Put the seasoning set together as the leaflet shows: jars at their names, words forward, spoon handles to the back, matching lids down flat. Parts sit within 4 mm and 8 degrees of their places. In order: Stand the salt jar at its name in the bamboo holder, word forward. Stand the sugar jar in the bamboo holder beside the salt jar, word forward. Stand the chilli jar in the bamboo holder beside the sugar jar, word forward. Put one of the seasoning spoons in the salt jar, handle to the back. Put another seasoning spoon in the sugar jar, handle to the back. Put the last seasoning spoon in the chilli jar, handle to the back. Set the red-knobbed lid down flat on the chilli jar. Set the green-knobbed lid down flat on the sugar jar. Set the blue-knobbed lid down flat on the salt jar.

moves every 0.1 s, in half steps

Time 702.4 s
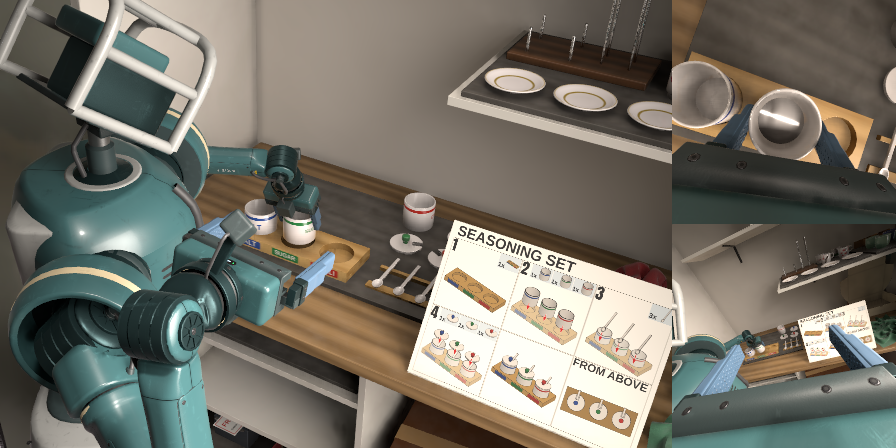C533 R489627440545515588588511453110e470692377 L487750636518590540590502457073e403697614

L504490499500572500500
L504496499500580500500e460500480
L503498500500582500500e467518473
L501498499501582499500e482522476
L501500496501582499500e491506492
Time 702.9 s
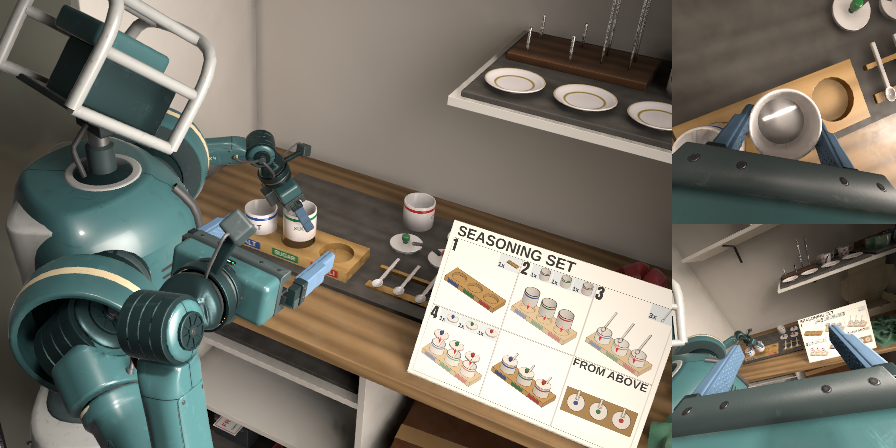C533 R488627440545515588588511453110e470692377 L488748636539591516537500407073e394698609

L499500496501582501500e506506500
L497500497501576501500
L497502497500566500500
L497504497501546501500
L497504497503528500500
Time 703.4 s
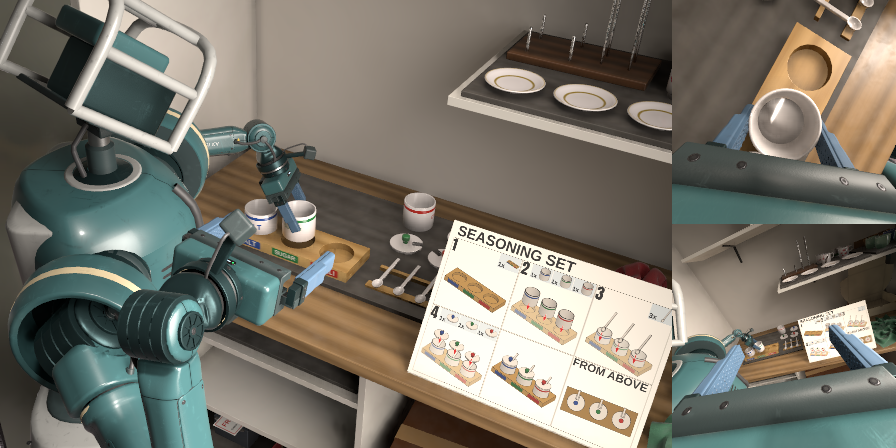C533 R489627440545515588588511453110e470692377 L488749635540591488474499404073e397696612

L499502499501514499500
L500500500500504500500
hold
hold
hold
L499502499
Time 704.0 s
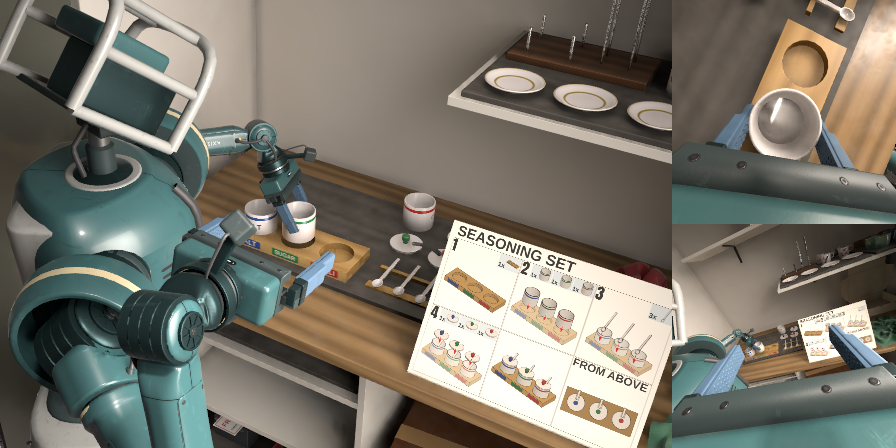C533 R489627440545515588588511453110e470692377 L488749634540591486468500405073e398696612

L499504499499500499500
L499506499
L499508499499502499500
L499508499
L499508499
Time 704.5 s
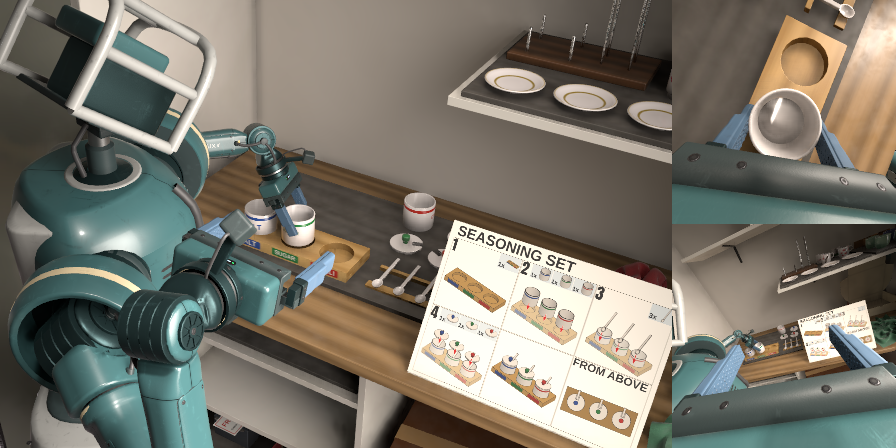C533 R489627440545515588588511453110e470692377 L487751634540590485467499406073e397697612

L500508500
L500508500
L500508500
L500508500
L500508500
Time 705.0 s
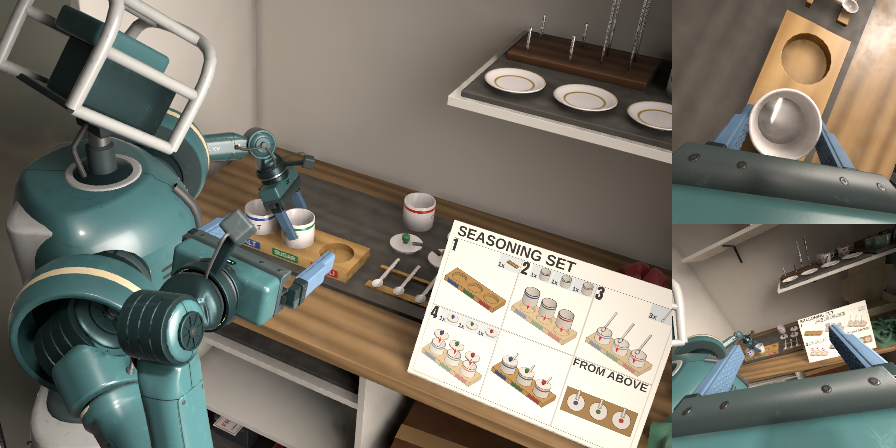C533 R489627440545515588588511453110e470692377 L487754634540590485467499406073e398697612

L500510500
L499508501
L499506501
hold
hold
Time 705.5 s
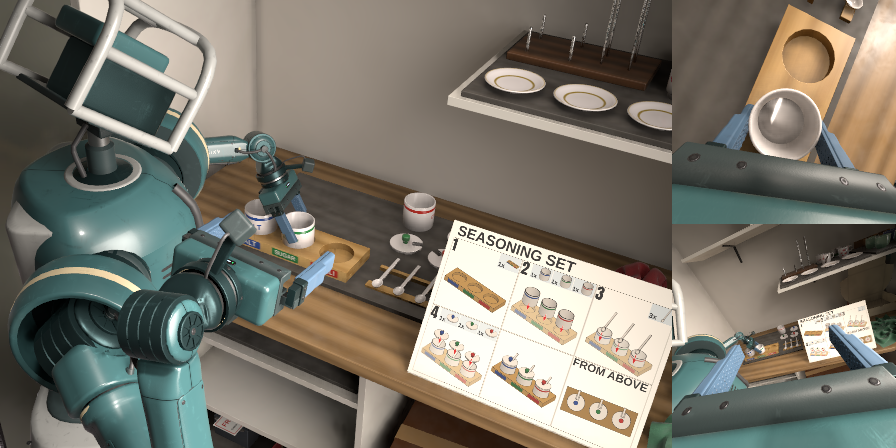C533 R488627440545515588588511453110e470692377 L487756634540590485467499406073e398698611

hold
L500500500500500500514
hold
hold
hold
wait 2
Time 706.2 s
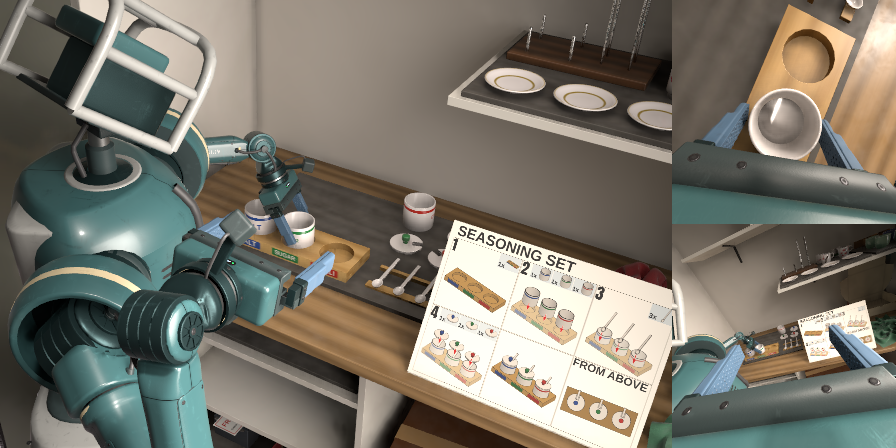C533 R489627440545515588588511453110e470692377 L487756634540590485467499406087e398698611

L497490500
L492476503
L484456504
L483440506e486494494
L484430504e494508492
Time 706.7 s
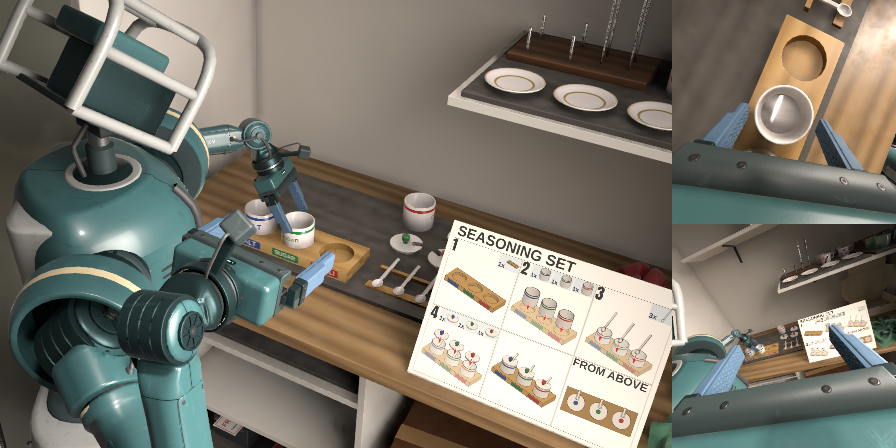C533 R488627440545515588588511453110e470692377 L484747635540590485467499406087e395696611

L489428503e501508496
L496442501
L500460500
L500480500
hold
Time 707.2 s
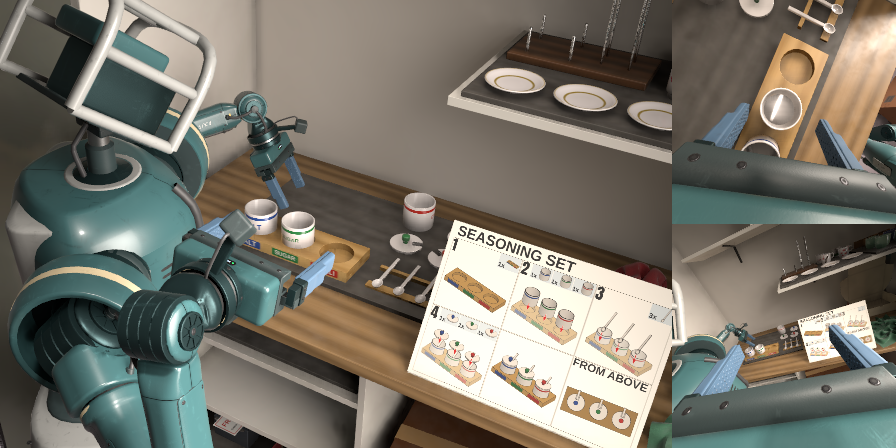C533 R489627440545515588588511453110e470692377 L483733635540590485467499406087e395696611

hold
hold
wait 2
B501500499
B502500498
B502500496
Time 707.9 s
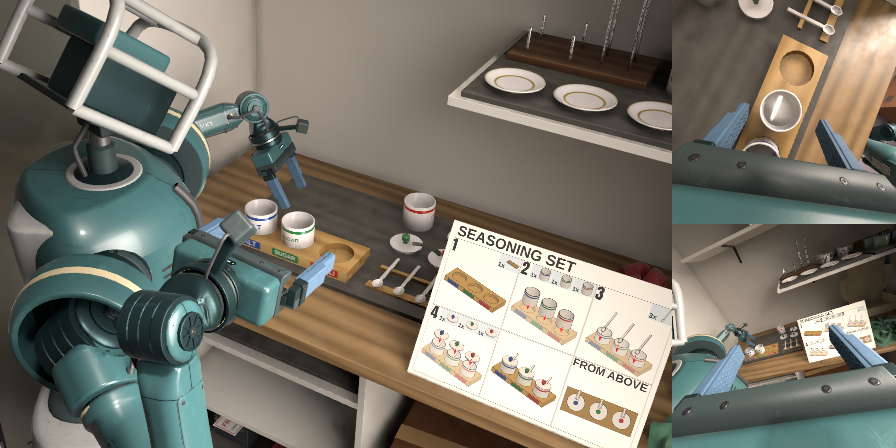C533 R489627439545515588588511453110e470692376 L484733635540590485467499406087e396696611

B503500494
B505501493
B506501492
B507501490
B507500489
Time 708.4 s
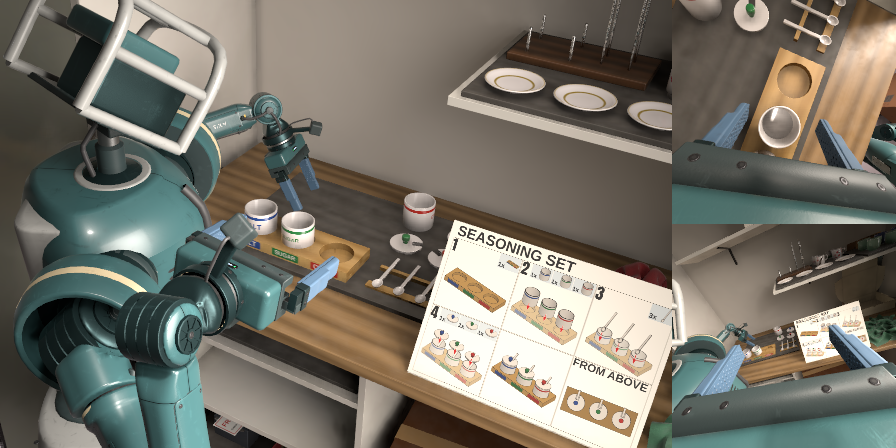C533 R490627437548515586586511450110e469692375 L492733633540590484464499407087e402696612

B508500488
B508501487
B509501486
B510501486
B510501485
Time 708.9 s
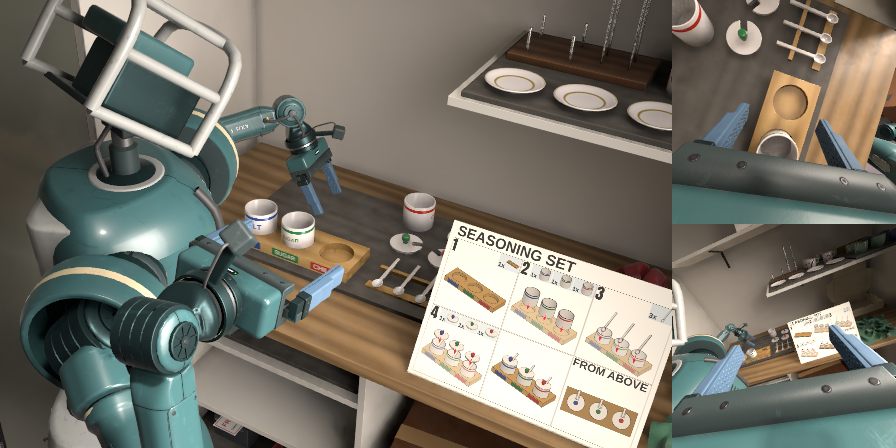C533 R492627434553515584583511446110e468692373 L504733630539590482459499409087e413696613

L501500498 B510501485
B510501484
B511501484
B511501485
B510501485
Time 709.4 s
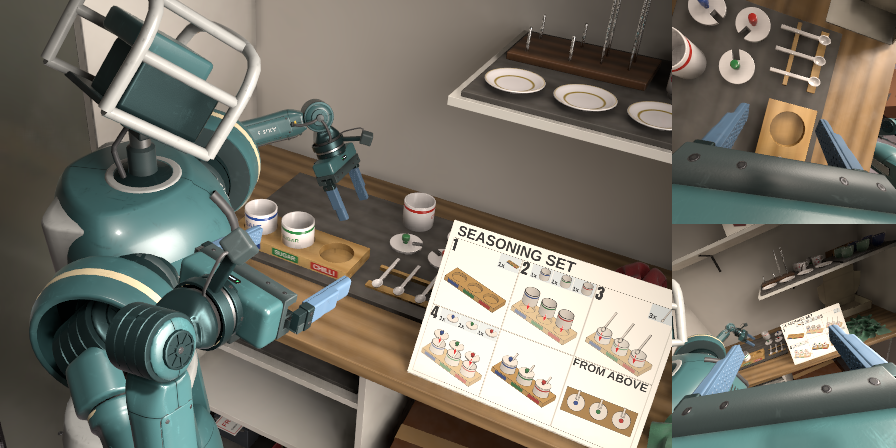C533 R494627430557515580580511441110e467692371 L518733624538590479454499411087e426696613

B509501485
B509501486
B509501487
B508500488
B508500489
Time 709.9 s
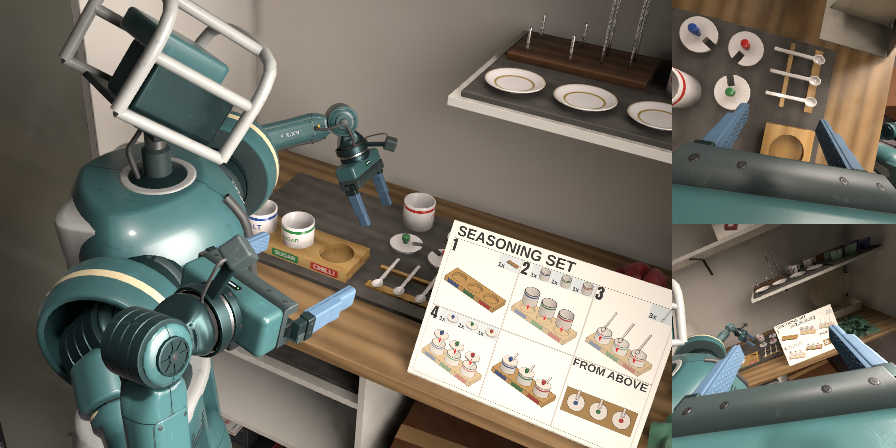C533 R496627426561515577577511437110e465692369 L529733619537590477449499414087e438696613

B507501490
B506501491
B505500493
B504500494
B502500496
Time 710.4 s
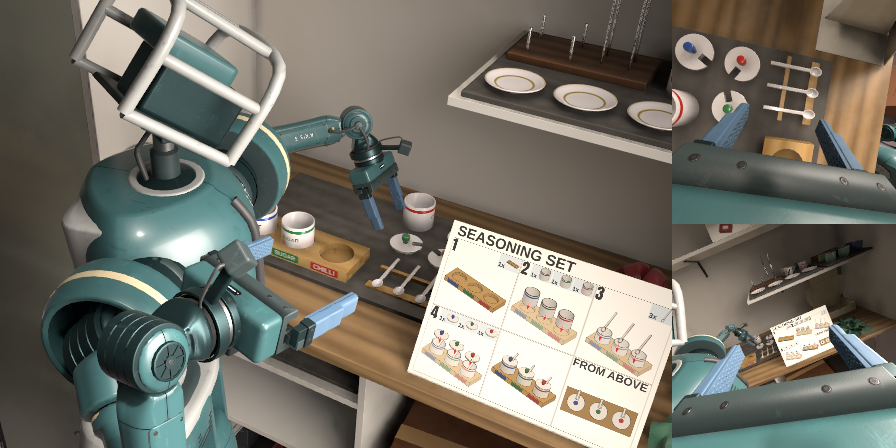C533 R496627424564515576575511435110e464692367 L536733616536590476447499415087e445696612

B501501497
hold
B501500499
B502500498
B503500497
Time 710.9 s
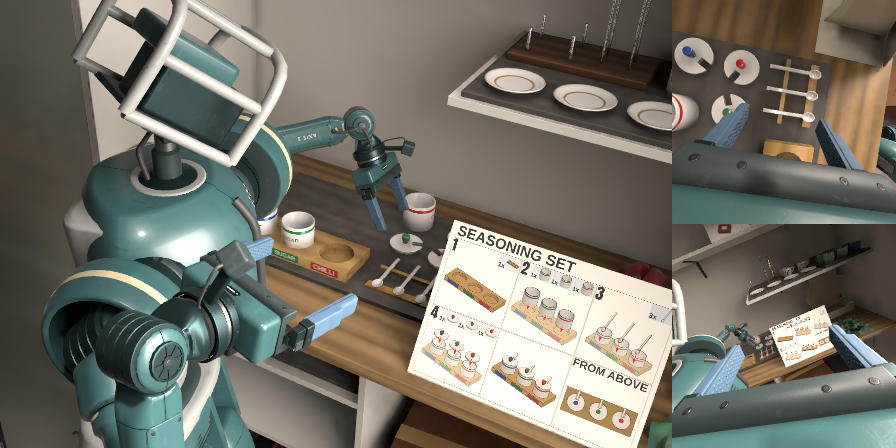C533 R497627424564515575574511434110e464692367 L537733616536590476446499416087e446696612

B503500495
B504500494
B504500493
B504501493
B505501493
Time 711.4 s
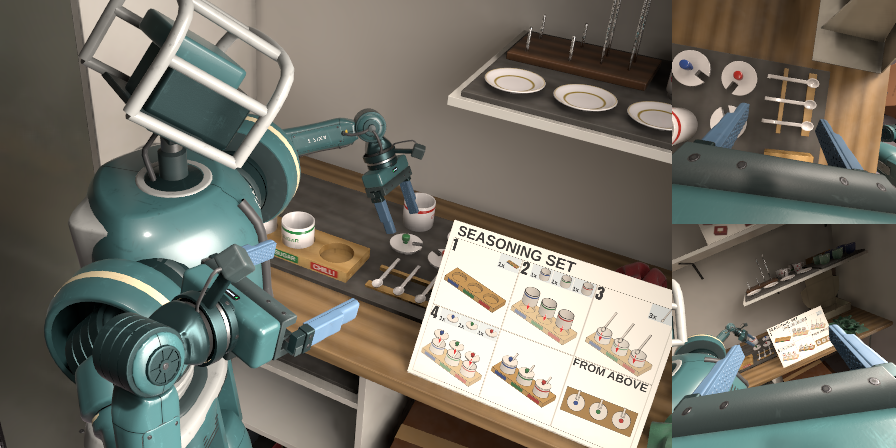C533 R497627422566515573573511432110e463692366 L543733613535590475444499417087e451696612

B505501493
B504500494
B504500495
B503500495
B502500496
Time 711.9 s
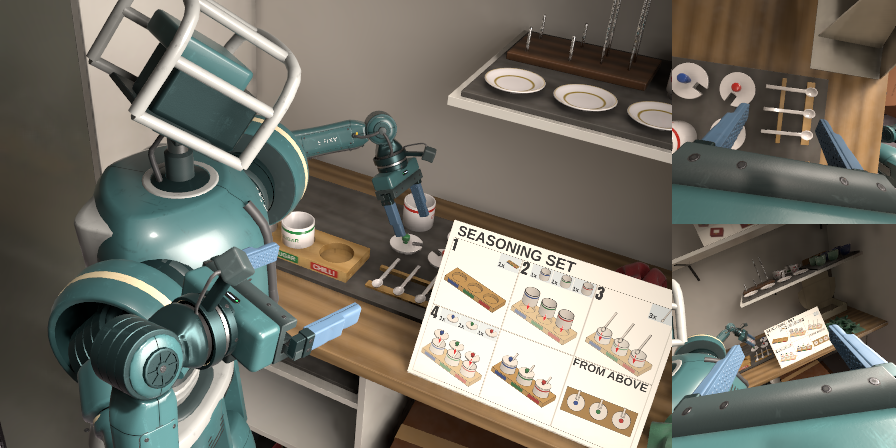C533 R498627421568515572571511431110e462692365 L547733610535590474442499418087e456696611

hold
hold
hold
hold
L502502508500488500500
